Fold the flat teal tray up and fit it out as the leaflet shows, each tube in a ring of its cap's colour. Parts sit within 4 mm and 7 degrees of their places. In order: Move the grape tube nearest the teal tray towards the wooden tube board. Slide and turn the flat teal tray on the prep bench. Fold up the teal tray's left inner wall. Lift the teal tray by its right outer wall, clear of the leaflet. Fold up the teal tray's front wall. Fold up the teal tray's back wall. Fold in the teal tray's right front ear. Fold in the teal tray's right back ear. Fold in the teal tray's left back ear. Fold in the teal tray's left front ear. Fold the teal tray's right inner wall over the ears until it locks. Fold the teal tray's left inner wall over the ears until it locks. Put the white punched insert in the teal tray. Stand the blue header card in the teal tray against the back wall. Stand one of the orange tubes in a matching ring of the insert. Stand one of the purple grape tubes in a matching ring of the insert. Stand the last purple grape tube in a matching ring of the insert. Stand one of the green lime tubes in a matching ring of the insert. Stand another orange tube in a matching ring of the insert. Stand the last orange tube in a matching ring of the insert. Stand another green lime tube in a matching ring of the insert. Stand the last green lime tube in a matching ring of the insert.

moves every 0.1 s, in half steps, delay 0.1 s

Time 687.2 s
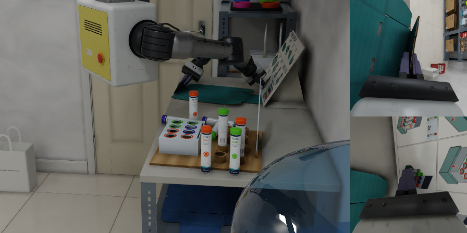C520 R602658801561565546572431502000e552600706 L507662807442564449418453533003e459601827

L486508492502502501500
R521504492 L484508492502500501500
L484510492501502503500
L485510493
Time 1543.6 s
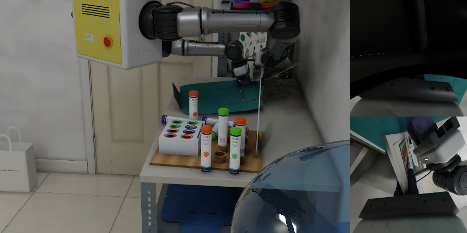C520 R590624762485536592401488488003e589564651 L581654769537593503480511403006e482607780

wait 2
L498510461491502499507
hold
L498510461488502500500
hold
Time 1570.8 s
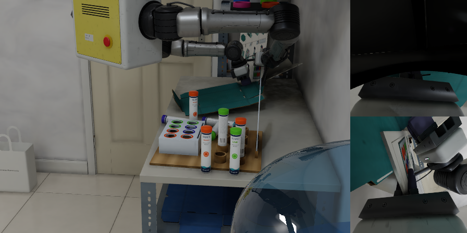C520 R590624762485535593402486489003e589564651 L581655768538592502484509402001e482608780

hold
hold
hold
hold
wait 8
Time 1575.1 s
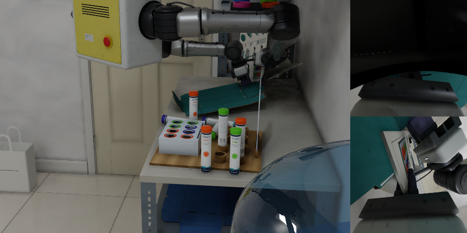C520 R590624762485535593402486489003e589564651 L581655768538592502484509402000e482608780

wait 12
R491506525
hold
hold
hold
hold
hold
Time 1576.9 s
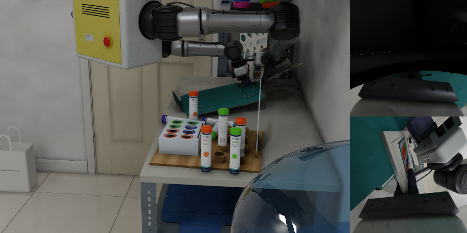C520 R590624762485535592402486489003e589564651 L581655768538592502484509402000e482608780

hold
hold
hold
hold
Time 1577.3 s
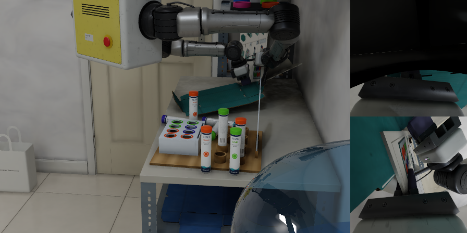C520 R590624762485535593402486489003e589564651 L581654768538592502484509402000e482608780

hold
hold
hold
hold
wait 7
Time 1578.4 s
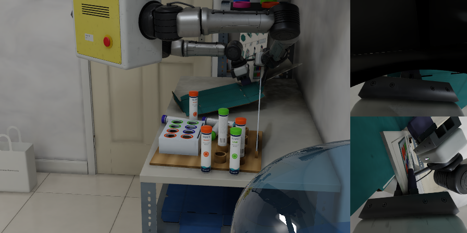C520 R590624762485535593402486489003e589564651 L581654768539592502484509402000e482608780

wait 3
R491506523 L499510457
hold
R494506522 L499510460
R495506520 L501510461
L502510463
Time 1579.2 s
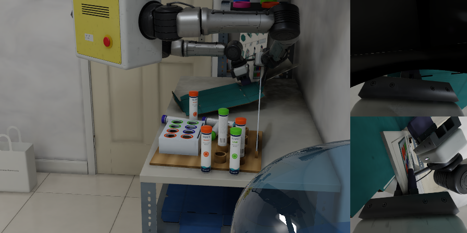C520 R591624762484535593402486489003e589564651 L581654768538592501483509402000e482608780

R493504519 L500510465
R494504517 L501508468
R495504516 L500508469
R496506514 L501508472
L500508477
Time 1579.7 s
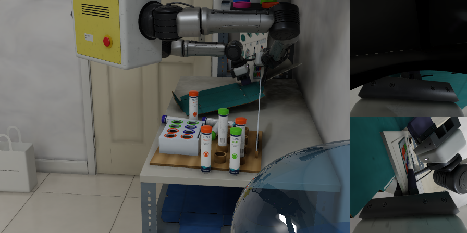C520 R591624762484535592402487488003e589564651 L581654768538592501482508402000e482608780

R497506512 L501508479
R495504511 L500506481
R496504510 L501506484
L500506486
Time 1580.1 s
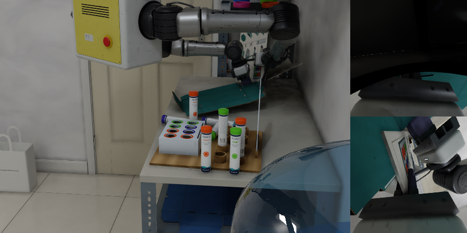C520 R591624762485535592401487489003e589564651 L581654768538592500480508402000e483607780

R497504508 L500506488
L499506490
L500506493
R499504506 L499504494
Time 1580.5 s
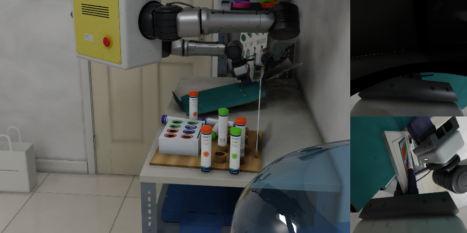C520 R591624762485535592401487489003e589564651 L581654769538592500479508402000e483607780

R498504503 L499504494
L500504496
L499504497
hold
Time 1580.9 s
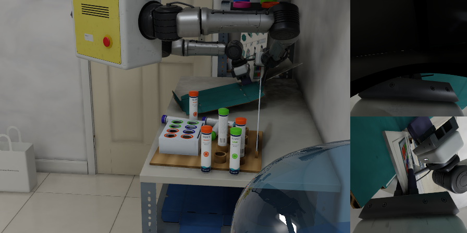C520 R591624762485536592401487489003e589564651 L581654769538593499479508403000e483607780

L500504500
hold
hold
L500502500
hold
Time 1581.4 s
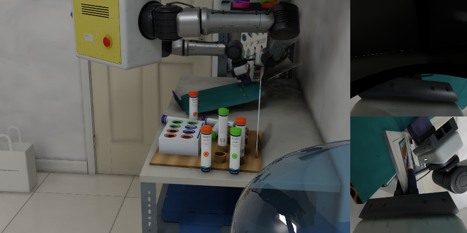C520 R591625762486536592401487490003e589564651 L581654770538593499479508403000e483607780

R497504501
hold
hold
hold
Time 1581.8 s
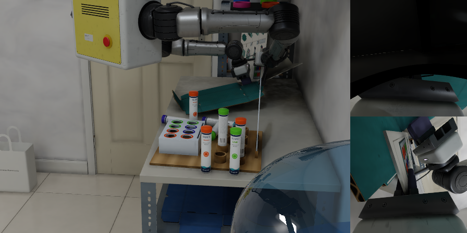C520 R591625762486536592401487490003e589564651 L581655770538593499479508403000e483607780

hold
hold
hold
hold
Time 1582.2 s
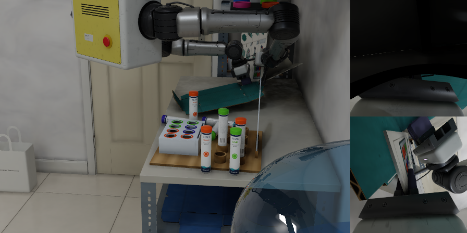C520 R591625762486536592401487490003e589564651 L581655770538593499479508403000e483607780

hold
hold
hold
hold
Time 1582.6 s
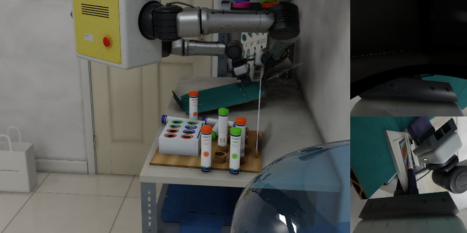C520 R591625762486537592401487490003e589564651 L581655770538593499479508403000e483607780

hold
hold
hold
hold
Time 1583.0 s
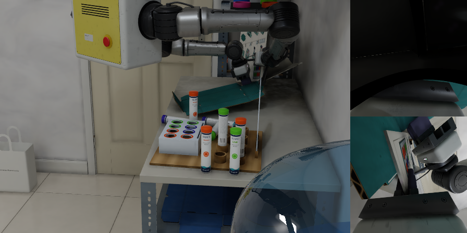C520 R591625763485537592401487489003e589563652 L581655770537593499478508403000e483607780

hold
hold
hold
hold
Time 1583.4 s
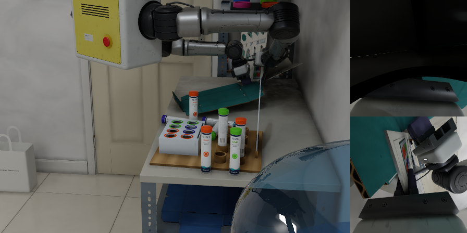C520 R591625762486537592401487490003e589563652 L581655770537593499478508403000e483607780

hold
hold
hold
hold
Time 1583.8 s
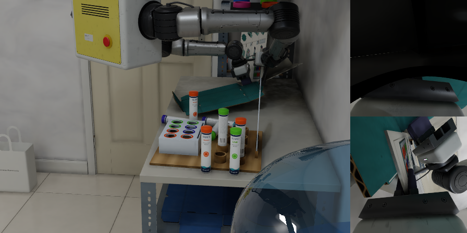C520 R591625762485537592401487490003e589563652 L581655770537593499478508403000e483607780

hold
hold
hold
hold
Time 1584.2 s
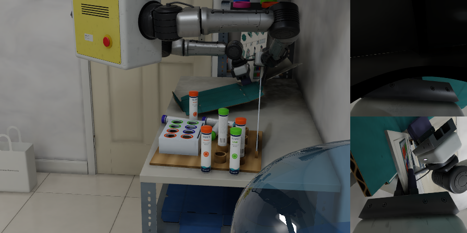C520 R591625762486537592401487490003e589563652 L581655770537593499479508403000e483607780

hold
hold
R497502501499502502500
L500500496497498501500
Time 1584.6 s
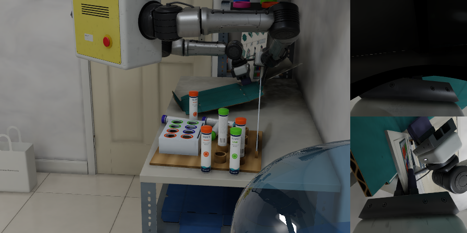C520 R591625762487537592401487491003e589564651 L581655770537593499479508403000e483607780

hold
L501500498
R498502503499502502500 L503500499496498500500
R497502501
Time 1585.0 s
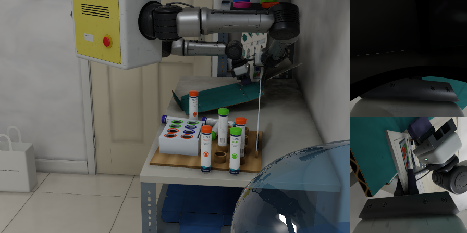C520 R591625762487537592401487491003e589564651 L581655770537593499480507402000e483607780

R497502501499502502500 L501500498497496501500
hold
R499500502499504502500
hold
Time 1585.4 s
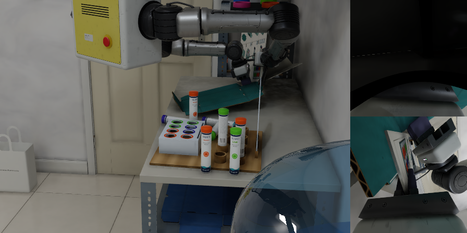C520 R590625762487538592401487491003e589564651 L581655770537593499479507402000e483607780

R500502500 L502498501496494500500
R498502499498504503500
hold
hold
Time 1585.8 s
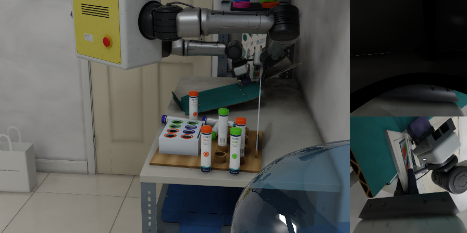C520 R590625762488538592401487492003e589565650 L581655770537593499480507402000e483607780

R499504497499504502500
R499502497499504502500 L502498501497492501500
hold
R501502498499504502500
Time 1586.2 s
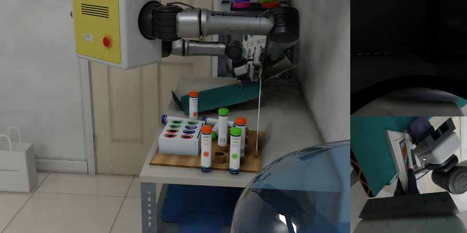C520 R590625762489538592401487494003e589566649 L581655770537593499481506402000e483607780

L501498503497494498500
R498502499
R498502499499504502500
L501498503497494501500
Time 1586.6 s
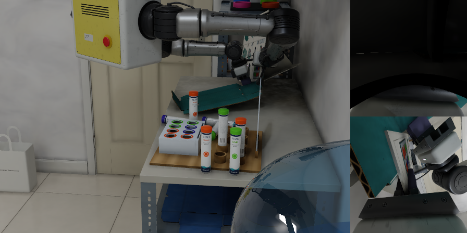C520 R590625762490538592401487495003e589568648 L581655770538593499482506402000e483607780

hold
hold
R501502498499504502500 L502498504
hold
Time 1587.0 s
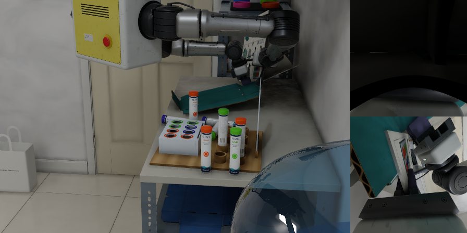C520 R590625762491538592401487496003e589569648 L581655770538593499483506402000e483607780

R500502496 L501498503497494501500
hold
L501498506
R501502498499504502500
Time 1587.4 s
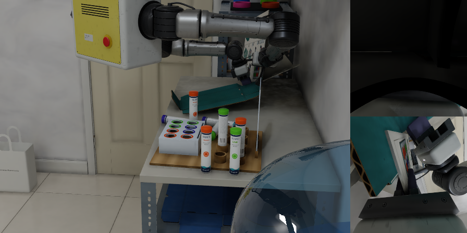C520 R590625762492538592401487497003e589570647 L581655770537593499484505401000e483607780

R499500497 L501498506496494500500
hold
R502500497
R502502497501504503500
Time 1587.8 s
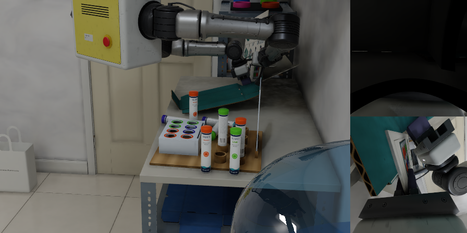C520 R590625762493538592401487498003e589571646 L581655770538593498485504401000e483607780

hold
R500500496 L500498507
L500498507497492501500
hold
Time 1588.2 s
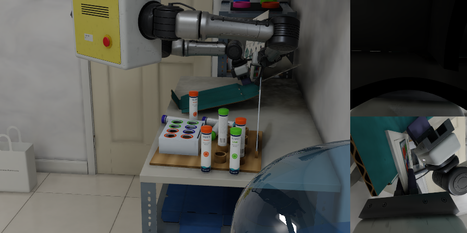C520 R589625762493538592401487498003e588572646 L581655770537593498485504401000e483607780

R500500496500504500500
R500500496
hold
hold
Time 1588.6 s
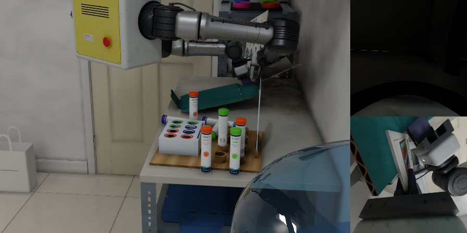C520 R589625762494538592401487499003e588574645 L581655770537593499486504401000e483607780

hold
L500498507497494501500
R503500495501504503500
hold
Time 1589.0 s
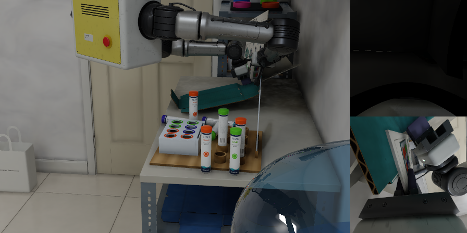C520 R589625762494538592401487499003e588574645 L581655770537593498486504401000e483607780

hold
hold
hold
L501500506
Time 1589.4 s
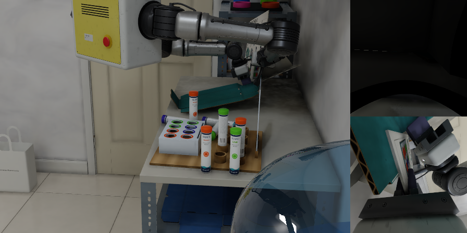C520 R589625762495538592401486500003e588575644 L581655770537593498486504401000e483607780

hold
hold
hold
hold
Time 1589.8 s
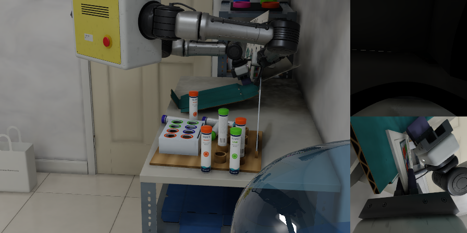C520 R589625762495538592401487500003e588575644 L581655770537593499486504401000e483607779

hold
hold
hold
hold
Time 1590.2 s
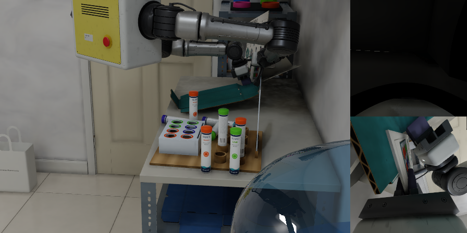C520 R589625762495538592401486500003e588575644 L581655770537593499486504401000e483607779

hold
hold
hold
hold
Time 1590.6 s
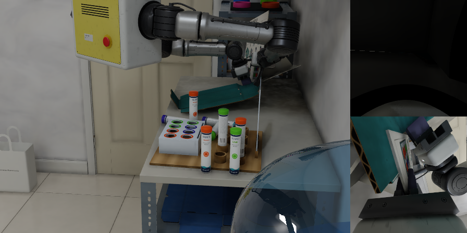C520 R589625762495538592401486500003e588575644 L581655770537593499487504401000e483607779

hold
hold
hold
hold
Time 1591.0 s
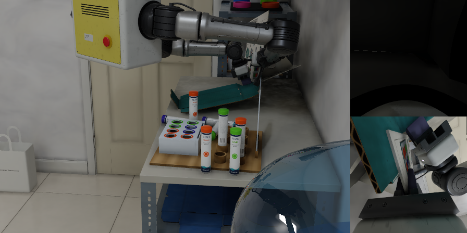C520 R589625762495538592401486500003e588575644 L581655770537593499487504401000e483607779

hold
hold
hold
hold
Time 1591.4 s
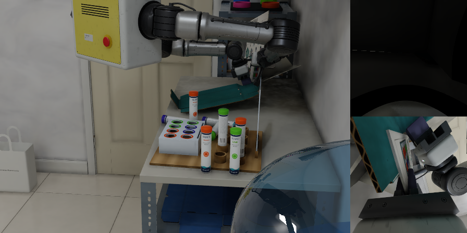C520 R589625762494538592401486500003e588574644 L581655770537593499486504401000e483607779

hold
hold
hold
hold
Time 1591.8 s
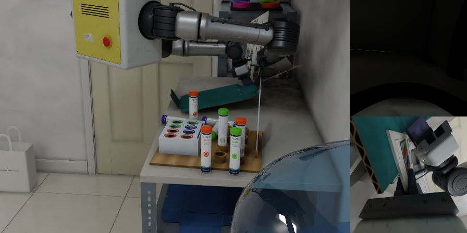C520 R589625762495538592401486500003e588575644 L582655770537593499487504401000e483607779

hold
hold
R501498498
hold
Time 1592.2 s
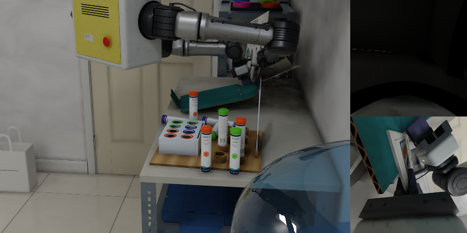C520 R589625762495538592401486500003e588576644 L582655770537593499487504401000e483607779

hold
hold
hold
hold
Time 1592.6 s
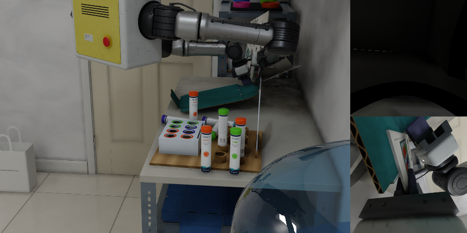C520 R589625762495538592401486501003e588576644 L582655770537593499487504401000e483607779

hold
hold
hold
hold
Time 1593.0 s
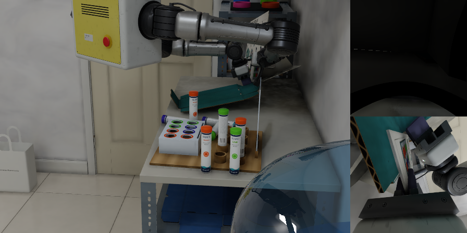C520 R589625762495538592401486501003e588576644 L582655771537593499487504401000e483607779

hold
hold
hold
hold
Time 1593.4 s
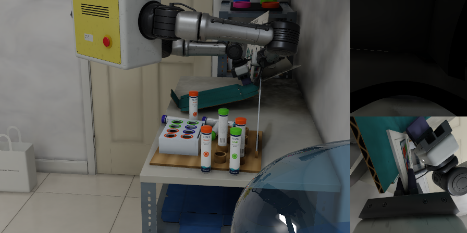C520 R589625762495538592401486501003e588576644 L582655771537593499487504401000e483607779

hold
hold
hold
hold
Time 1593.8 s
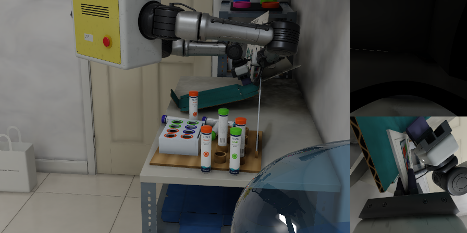C520 R589625762495538592401486501003e588576644 L582655771537593499487504401000e483607779

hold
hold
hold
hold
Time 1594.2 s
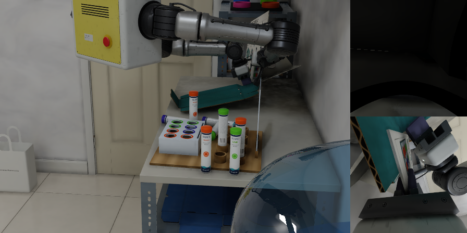C520 R589625762495538592401486501003e588576644 L582655771537593499487504401000e483607779

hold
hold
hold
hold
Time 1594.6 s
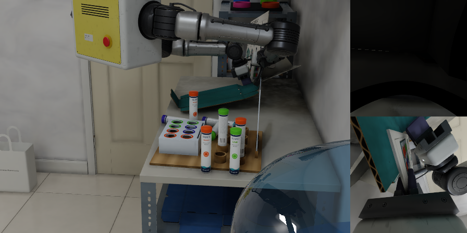C520 R589625762495538592401486501003e588576644 L581655771537593499488504401000e483607779

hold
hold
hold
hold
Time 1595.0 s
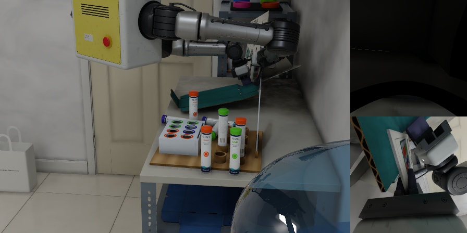C520 R589625762495538592401486500003e588576644 L581655771537593499488504401000e483607779

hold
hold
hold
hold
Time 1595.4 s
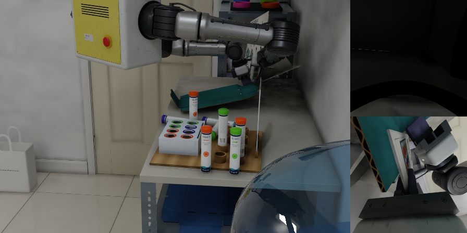C520 R589625762495538593401486500003e588576644 L581655771537593499488504401000e483607779

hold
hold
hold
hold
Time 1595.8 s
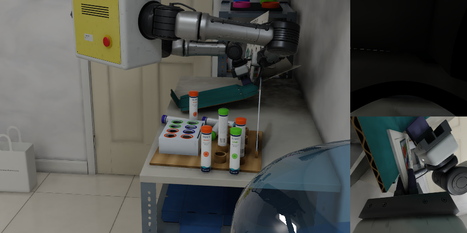C520 R589625762495538592401486501003e588576644 L581655771537593499488504401000e483607779

L499500502496498500500
L499498502496496500500
hold
L499498502497496501500
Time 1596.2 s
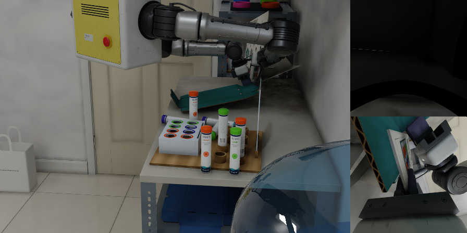C520 R589625762495538592401486500003e588575644 L581655771537593499489504401000e483607780

L499500502496496500510
L499500502496496500506
L498500503496494500500
hold
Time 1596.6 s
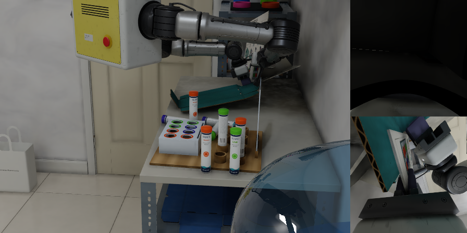C520 R589625761494538592401485499003e588574644 L581655772538593500490504401010e482607780

L500500496494494501497
L499500497494492501500
hold
L498500503494492499500
